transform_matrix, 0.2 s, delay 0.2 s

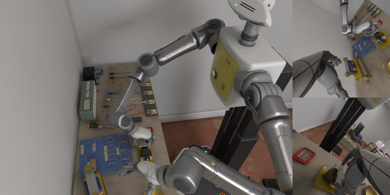R 509 107 94, 1 7 -100, -99 11 0, 39, tips 13 13 129, 17 88 130, 7 49 68, -11 46 60. L 579 433 341, 47 18 -87, -50 86 -8, 104, tips 9 10 133, 25 -112 135, 6 -113 135, -11 -113 131. Base. Camera 592 756 1109, -10 -70 -71, -99 14 0
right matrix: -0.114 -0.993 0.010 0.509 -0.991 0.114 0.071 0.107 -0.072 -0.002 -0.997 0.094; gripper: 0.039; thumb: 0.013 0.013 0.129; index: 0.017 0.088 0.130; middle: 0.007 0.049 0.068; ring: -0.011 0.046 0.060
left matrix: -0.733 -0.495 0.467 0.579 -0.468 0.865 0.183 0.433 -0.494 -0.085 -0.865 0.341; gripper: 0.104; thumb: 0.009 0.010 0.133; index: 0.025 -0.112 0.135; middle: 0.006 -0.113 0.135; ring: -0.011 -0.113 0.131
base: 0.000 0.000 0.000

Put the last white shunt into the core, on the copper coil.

right matrix: -0.113 -0.994 0.010 0.510 -0.991 0.113 0.068 0.108 -0.069 -0.002 -0.998 0.090; gripper: 0.023; thumb: 0.013 0.023 0.127; index: 0.018 0.078 0.128; middle: 0.007 0.048 0.068; ring: -0.011 0.045 0.061
left matrix: -0.733 -0.496 0.467 0.579 -0.468 0.864 0.183 0.434 -0.494 -0.084 -0.865 0.341
